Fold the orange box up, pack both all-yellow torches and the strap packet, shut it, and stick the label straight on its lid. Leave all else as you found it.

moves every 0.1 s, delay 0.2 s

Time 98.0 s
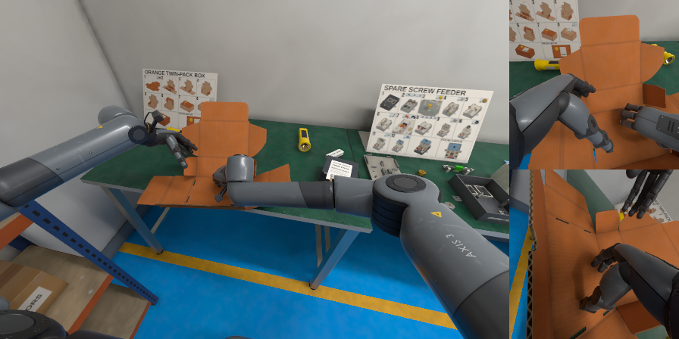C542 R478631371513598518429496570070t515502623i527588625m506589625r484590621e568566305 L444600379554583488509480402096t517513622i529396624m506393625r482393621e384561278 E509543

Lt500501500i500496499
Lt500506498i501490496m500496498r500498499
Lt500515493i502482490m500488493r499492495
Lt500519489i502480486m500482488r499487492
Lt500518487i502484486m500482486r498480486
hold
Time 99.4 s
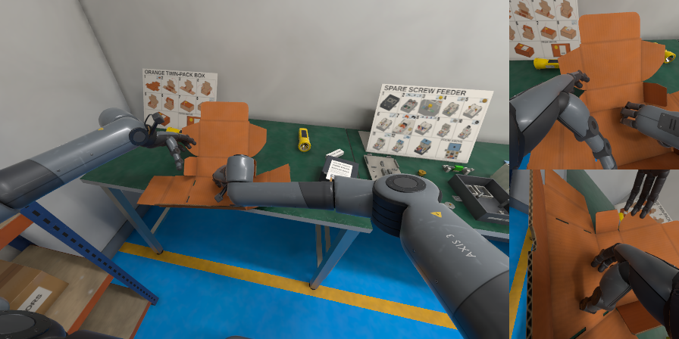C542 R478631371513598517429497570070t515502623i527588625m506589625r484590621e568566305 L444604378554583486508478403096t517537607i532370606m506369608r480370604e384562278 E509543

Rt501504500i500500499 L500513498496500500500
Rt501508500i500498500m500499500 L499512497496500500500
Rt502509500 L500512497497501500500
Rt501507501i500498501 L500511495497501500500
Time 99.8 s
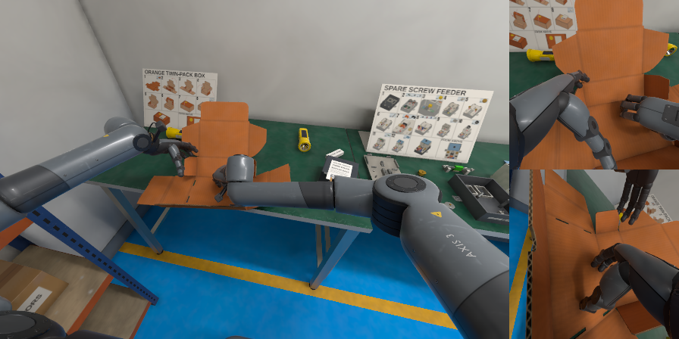C542 R478631371513598517429497571070t515502623i527588624m506589625r484590621e567566305 L444609376555582482507474404096t517537607i532370606m506369608r480370604e384564278 E509543

Rt501505501i500499501 L499510493498501500500
Rt501504500i500499500 L499510491500501500500
Rt501503500m500501500 L500510488502502500500e494491489
L500508487504502500500r500503502e493489486
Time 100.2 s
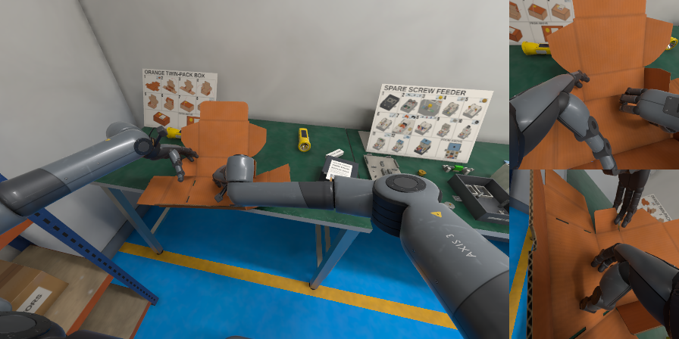C542 R478631370513598517429497570069t516503624i527589625m506589625r484590621e567566305 L444613373554581479506472404096t517537607i532370606m506369608r479367603e383564275 E509543

L500509486504501500500
Rt501503501i500500501 L500509487503501499500m500499499r501505503
L500509488502501499500r501506504
L500510489501501499500r501508506
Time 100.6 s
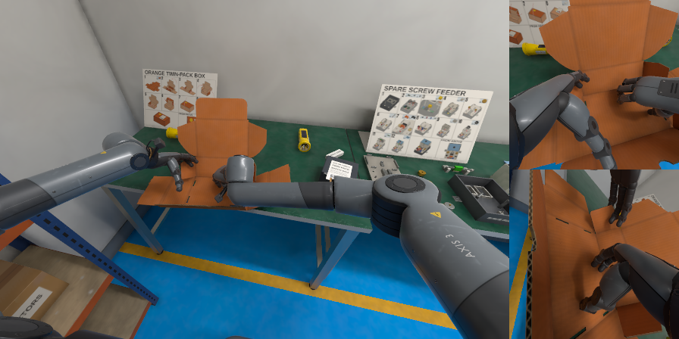C542 R478632371513598517429497570070t515502623i527589624m506589625r484590621e567566305 L445616367553583484503479402096t517537607i532370606m506370608r479365601e380559269 E509543

Rt501502500i500501500 L500511489501501499500m500498499r501509507
Rt501506500i500499500m500499500 L499511489500500499500r501511508
Rt502509500i500497500m500498500 L499510491499500499500r501513509
Rt501508501m500499500 L500509493r502515510
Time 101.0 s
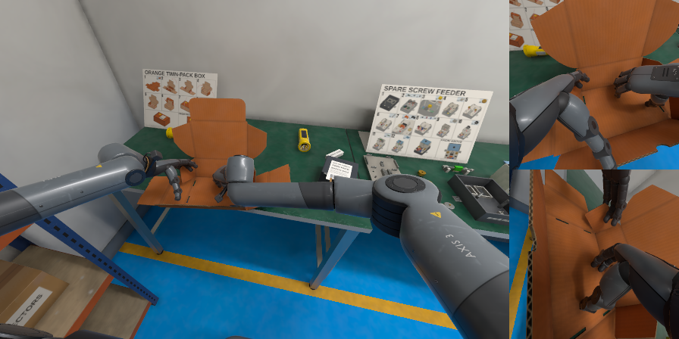C542 R478632371513598518429496570070t515503623i527589625m506589625r484590621e567566305 L444618361552584488502485401096t517537607i532370606m506370608r479363599e379556264 E509543

Rt501506501i500498500 L499509494498499499500m500497498r502516511
Rt501504501i500499500m500501500 L499508495m500496497r502518511
L499507497m500495497r502519512
Rt501503500 Lr502521513
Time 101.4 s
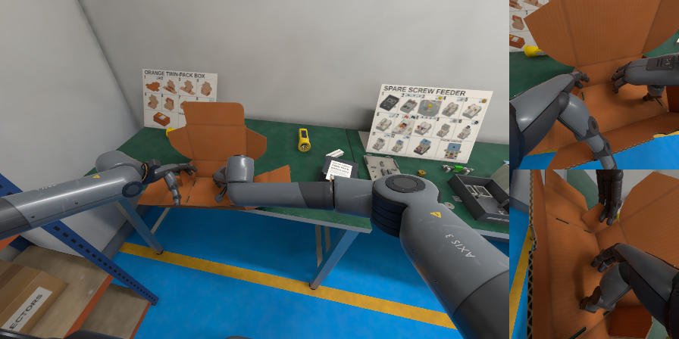C542 R478632370513598517429497570069t515503624i527589625m506588625r484590621e567566305 L444620358552585490501487401096t517537607i532370606m506371609r479363599e378554262 E509543

Lm500494496r502522513
Lm500494496r502524514
Rt501502500i500500501 Lr503525514
Rm500501500 Lm500493495r503527515
Ri500501500 L498507499498498498500r503528515
L499509498501498498500m500492494r503529515
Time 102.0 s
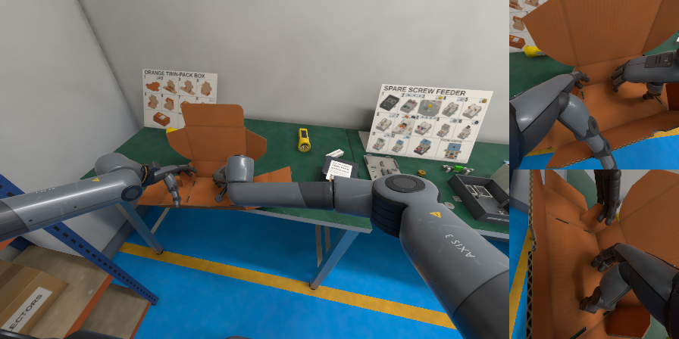C542 R478632370512598518429496570070t515503623i527589625m506589625r484590621e567566305 L445620358551585490501488401096t517537607i532370606m506371609r479363599e378554262 E509543

L499511497503499498500r503531516
L499511497504499498500m500491494r503531516e499505494
L500510497503498497500i499505505m500502503r502517512e499506493
L500509498503498497500m500503504r501511509
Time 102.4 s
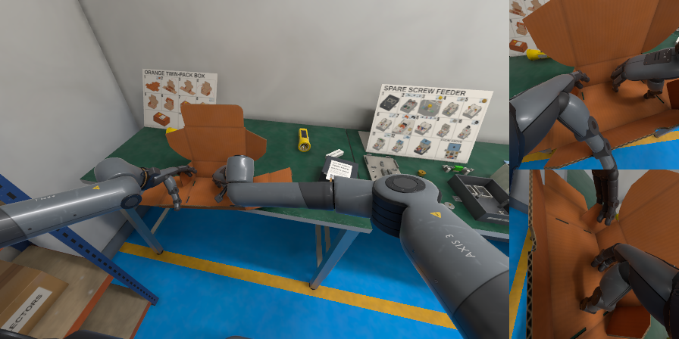C542 R478632370512598517429497570070t515502623i527589624m506590625r484590621e567566305 L444622357551586496500495400096t517537607i532370606m506372609r479364600e378555259 E509543

Li499505504m500504504r501510508
L499507503501497498500i499506504m500503502
L499506505t498495504i500503502m500501500r501513510
L499505505501497499500t497490507i500505503m500502500r501512509
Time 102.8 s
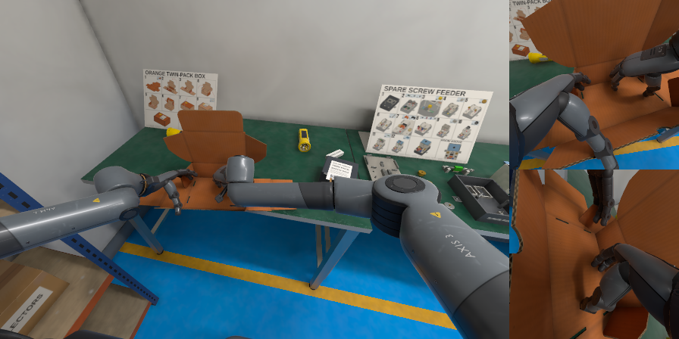C542 R478632371513598518429497570070t515503623i527589624m506590625r484590621e567566305 L445623357552586499500499400096t519538606i531375611m506377614r479366603e378556258 E509543

L499505507500497499500t497486509i500507503m500503500
L499504507t497485510m500501500
L499505507500497499500i500504502
L499505507500497499500t498487509r501514509
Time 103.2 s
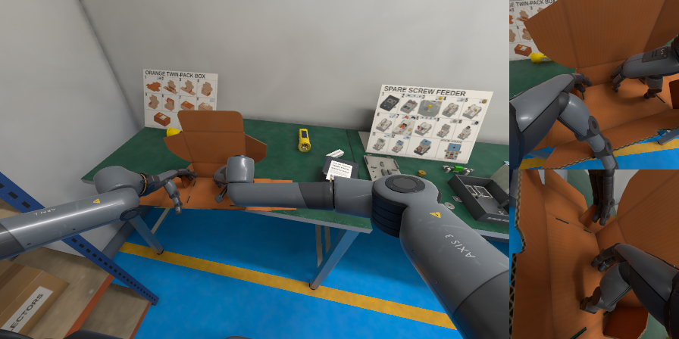C542 R478632371513598518429497570070t515503623i527589624m506590625r484590621e567566305 L445622358552585500502499400096t518537607i530384615m506383616r479368606e378556258 E509543

L498505507t498491506i501497499m500496499
L498505507500498499500t499495503i501495497m500494498
L498505506499497499500
L498505506498498499500t499491505i500501501m500498500r501513508
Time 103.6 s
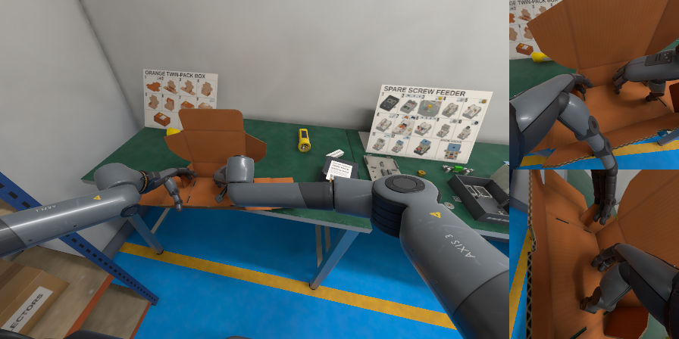C542 R478632371513598518429497570070t515503623i527589624m506590625r484590621e567566305 L444621359552585500504498400096t518536608i530383615m506385617r480370607e378556259 E509543

L499505506498498498500t499490506i500503503r502516510
L499505506498498498500
L499506506
L499506506498499499500t498494504
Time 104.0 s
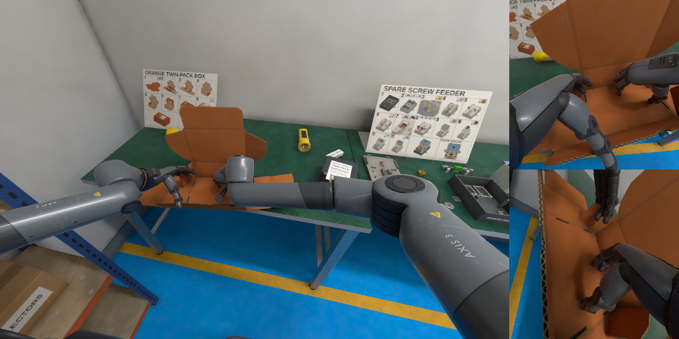C542 R478632371513598518429497570070t515503623i527589624m506590625r484590621e567566305 L444620360552585500506496400096t518533609i530383616m506387619r480372609e378556260 E509543

L499506506497498499500
L499506507r501510505
L499506506497499498500
L499506505497499498500
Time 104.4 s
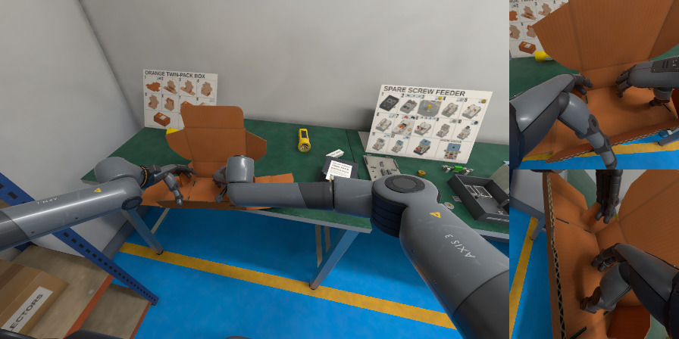C542 R478632371513598518429497570070t515503623i527590624m506590625r484590621e567566305 L443620361552586499508495400096t518531611i530384617m506388619r480373610e378556261 E509543

L499507505r501509504
L499507505497499498500r501508504
hold
L500507504r501507503
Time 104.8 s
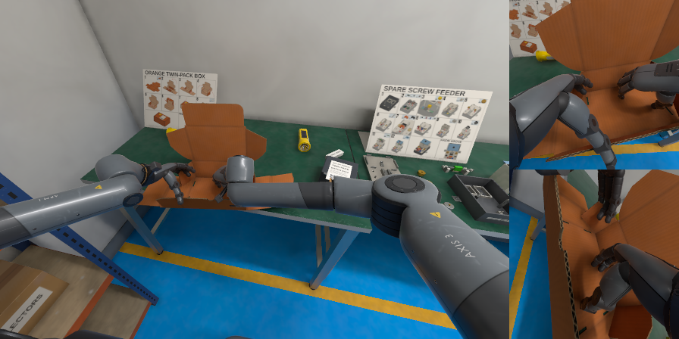C542 R478632371513598518429497570070t515503623i527590624m506590625r484590621e567566305 L443619362552585499509494401096t518530611i530384617m506387619r480373609e378556262 E509543

L500507503
hold
Lr500505502
hold
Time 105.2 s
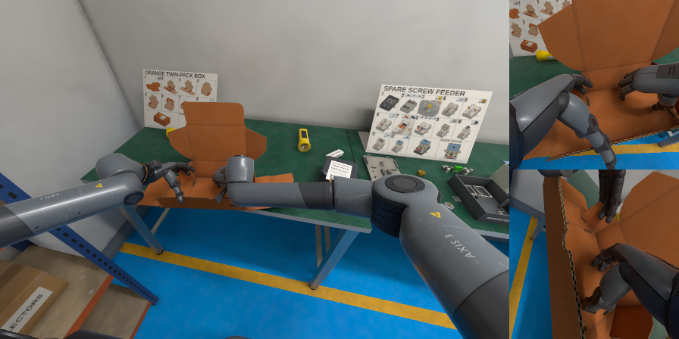C542 R478632371513598518429497570070t515503623i527589624m506590625r484590621e567566305 L443619363552585499509493401096t518530612i530384617m506385618r480372608e378557262 E509543

Lr500504502
R499507501499500499500 Lt499498501i500499499m500497499
R493494501499502499500 L500507502500500499500t499501499i501495496m500493496r500503501
R490479499t502506501i500495501m500497500r501493500 L501508502501500499500t499504497i501491493m500489493r500502500
R494464497502500500500t501512500i499492500m500495499e504480504 L501508500502501499500i501491494m500489493r500501500
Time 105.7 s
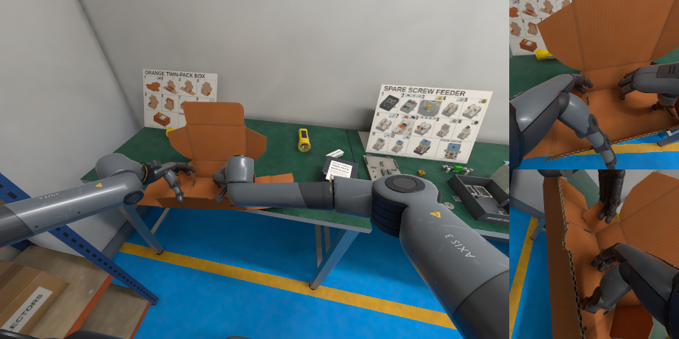C542 R478632370513598517429497571069t516504623i527589624m506590625r484590621e566566305 L443619363553585499509493401096t518530611i530383616m506383618r480371606e378557261 E509543

R503456492504498500500t501518500i499489500m500493500e516477502 L502507499502501499500t497501499i501494496m500490494r500503502
R508461491504497500500t500501500i500498500m500497500e519480500 L502506499502500499500m500492494r501505504
R505481496t500496500i500501500m500498501r500499500 Lt496497501m500493495r501507505
R501497500500499500500i500502500m500499500 Lt496496502m500494495r501508506
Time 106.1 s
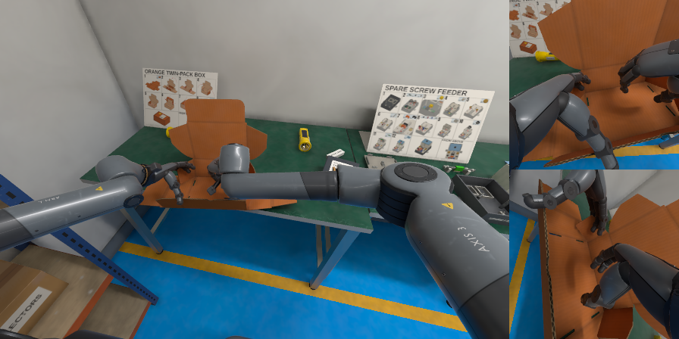C542 R477615367513597521429494570048t517517624i527580625m506584624r484583621e572557306 L444620362553585501508496400096t519537606i531374609m506374612r479367603e378558260 E509543

Lt497498501i500501500m500497498r500504503
Lt498496503i500502501m500499500r500504502
R500501501 L500501501500500500500t498493505i500504502m500501501
Lt498492506i500504503m500502501
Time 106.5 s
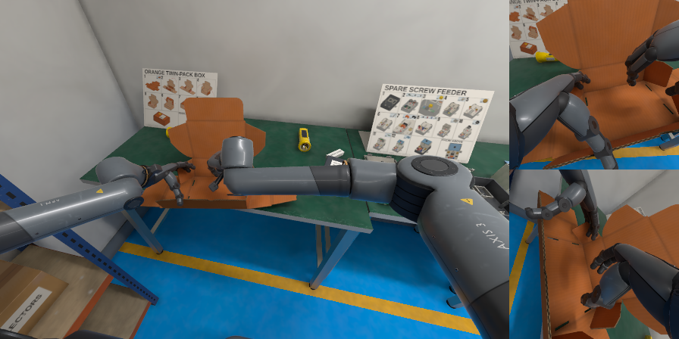C542 R478612367512597522428493569055t517511624i527582625m506583624r484583621e572556306 L444620362553585501508496400096t519537606i531374609m506373610r479366602e378558260 E509543

Li500503502
Lt498493505
Lt498497502m500500501r500503502
Li500499500
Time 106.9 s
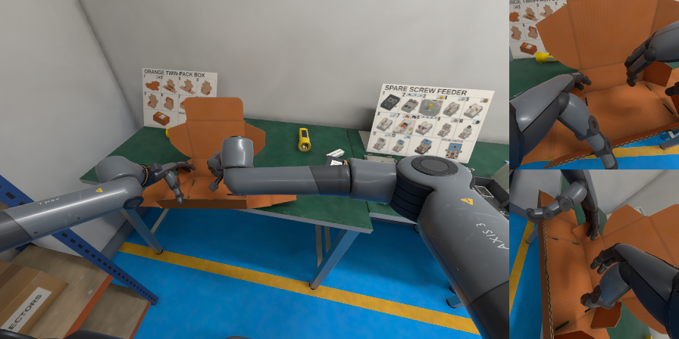C542 R478612366512597522428494569055t517511624i527582625m506583624r484583621e572556305 L444619362552585501508496400096t518535608i531378612m506375611r479367602e378557260 E509543

R501497500
R504487497502499501500 L501504500501500499500t499499500i500498499r500502502
R511478494504497502500t500504500i500496500m500496500r500496500 L501505499502500498500t499499500m500499499
R524473492507494503500t500505500i500495500m500495500r500495500 L502505499502500499500i500497498m500498498
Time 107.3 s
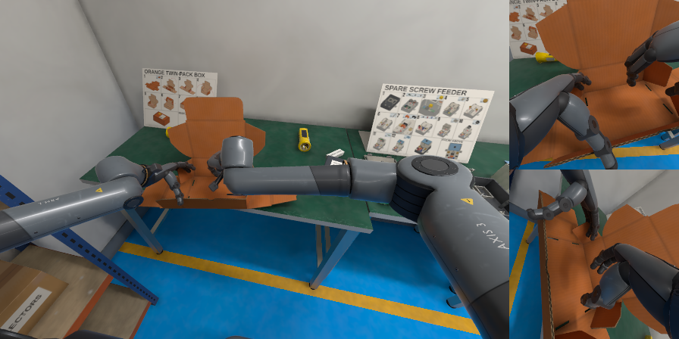C542 R478610366512596523427492568055t517511624i527582625m506583624r484583621e574555305 L444620362552585501508497400096t518536607i531377612m506375612r479367602e378558259 E509543

R537474493509492504500t500505500i500495500m500495500r500495500 L502505500503500500500
R550481496510490505500t500504500i500495500m500495500r500495500e557495474 L502505501503501500500m500498498
R558489499510489506500t500504500m500496500r500496500e561497464 L502505501503501499500t498497502
R561493500510488507500t500500499i500499500m500500501 L502506501503500499500t498494505i500502501m500499500
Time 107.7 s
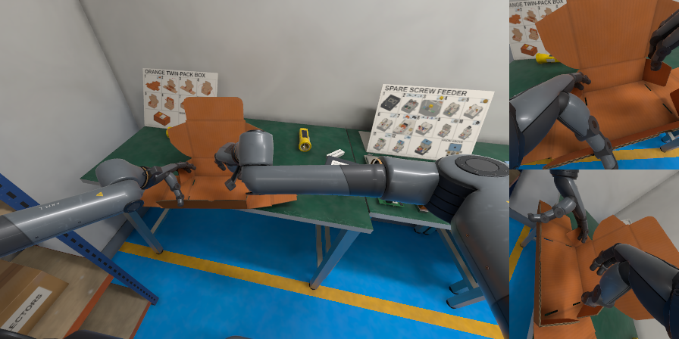C542 R493599363503593537421479558045t517516624i526577625m506577624r485577621e594553298 L445620362553585504507500400096t519537606i531374610m506374611r479367602e378559258 E509543

R560497499510488507500t500505500i500497500m500499500r501494500 L502507501503500500500
R559504499508489507500t500502500i500496500m500497500r500497500 L502506501503501500500r500504503
R558511500506489508500t500504501i499494500m500494500r500495500 L501506501t498494504
R558519500505489508500t500504500i500495500r500497500 L500506501502500499500i500503502m500503502
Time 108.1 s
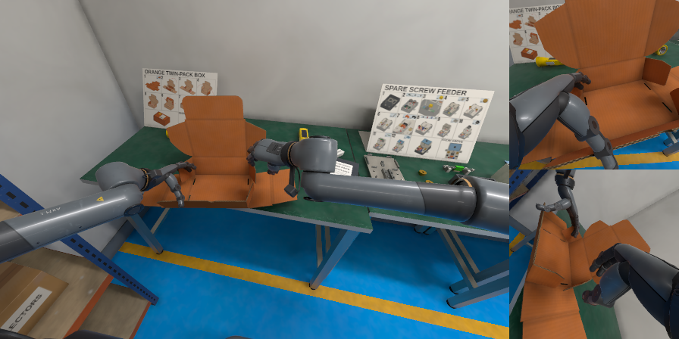C542 R515596363488587549416465541039t517519623i526574625m506575625r485572621e617552279 L445620362552585506506503400096t519537607i531376611m506373611r479366601e378561257 E509543

R556526500503490508500t500505500m500495500 Li500501500m500501500
R550529500502491508500t500505499i500497499m500498499 Lt498493505m500500499
R542530500502492506500t500501500i500499500m500499500 Li500498499
R528533500501494504500t500501500i500499500m500499500r500498500
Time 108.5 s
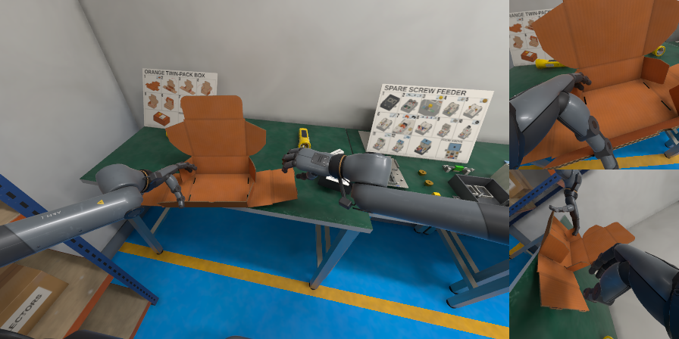C542 R542606362468579551416451523027t517524624i525568625m506569625r485569621e624547267 L445620361553585507506505400096t519537606i531377611m506375612r479366602e378562257 E509543

R514536501500496503500t500506499i500496500m500498500 L500506502t498492506i500500501
R503538502t500503500i500499500r500498500
R498534502t500505499i500497499m500498499 Lt498492505i500501500
R498519502t500499500i500501500m500499500 Lt498493505
